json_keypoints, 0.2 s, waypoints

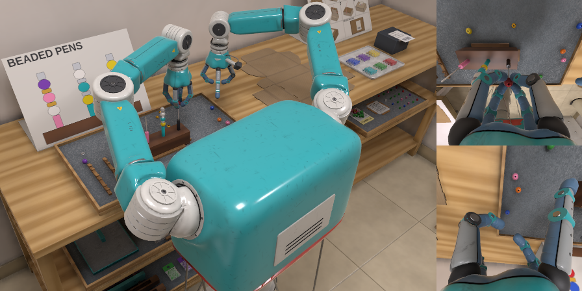R 509 -284 146, -1 -1 -100, 65 76 -1, 24, tips 0 -19 111, 92 0 112, 0 19 111, -90 0 114. L 461 -82 176, -1 -1 -100, 67 -75 0, 12, tips 0 11 123, 13 0 123, 0 -14 124, -12 0 123. Base. Camera -418 564 930, 56 -52 -65, -65 -76 6
{"right": {"points": [510.6, -283.4, 266.3, 494.7, -301.0, 146.6, 523.5, -267.5, 146.0], "thumb": [0.0, -18.9, 111.0], "index": [92.1, 0.0, 112.1], "middle": [0.0, 18.7, 111.0], "ring": [-90.0, 0.0, 113.9]}, "left": {"points": [462.2, -80.2, 295.9, 471.6, -93.6, 176.0, 450.6, -70.0, 175.9], "thumb": [0.0, 11.4, 123.3], "index": [13.1, 0.0, 123.0], "middle": [0.0, -13.5, 123.5], "ring": [-12.0, 0.0, 123.2]}, "base": [0.0, 0.0, 0.000]}

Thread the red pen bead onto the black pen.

{"right": {"points": [510.6, -283.3, 266.3, 494.7, -301.0, 146.6, 523.5, -267.4, 146.0], "thumb": [0.0, -18.8, 111.0], "index": [96.4, 0.0, 108.1], "middle": [0.0, 18.1, 110.7], "ring": [-93.7, 0.0, 110.5]}, "left": {"points": [462.2, -80.1, 290.4, 467.7, -89.2, 170.5, 454.4, -74.3, 170.4], "thumb": [0.0, 7.9, 122.2], "index": [8.0, 0.0, 120.3], "middle": [1.0, -6.6, 120.5], "ring": [-6.1, 0.0, 120.6]}, "base": [-0.2, 0.0, 0.000]}
